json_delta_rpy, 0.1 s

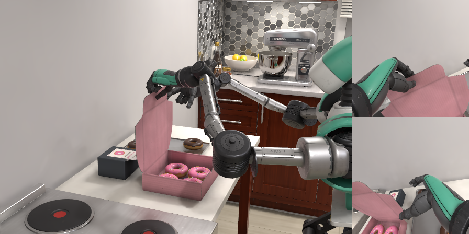R 676 -223 226, 21 85 -49, 98 -17 11, 90, tips 15 -6 125, 23 99 126, 6 99 125, -10 40 66, -22 39 60. L 672 -1 314, 53 -26 -81, -84 0 -54, 2, tips 15 -36 125, 24 -53 126, 6 -52 126, -10 -40 66, -21 -39 60. Base. Camera 103 1293 681, 34 -89 -30, -93 -36 0

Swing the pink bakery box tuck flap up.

{"left": {"position": {"x": -0.4, "y": -0.3, "z": 0.0}, "grip": 0.00, "thumb": {"thumb_x": 0.5, "thumb_y": -5.8, "thumb_z": -1.8}, "index": {"index_x": -0.6, "index_y": 2.3, "index_z": -1.0}, "middle": {"middle_x": 0.0, "middle_y": 2.5, "middle_z": -1.1}, "ring": {"ring_x": 0.0, "ring_y": 0.0, "ring_z": -1.5}, "little": {"little_x": -0.1, "little_y": 0.0, "little_z": -1.0}}}
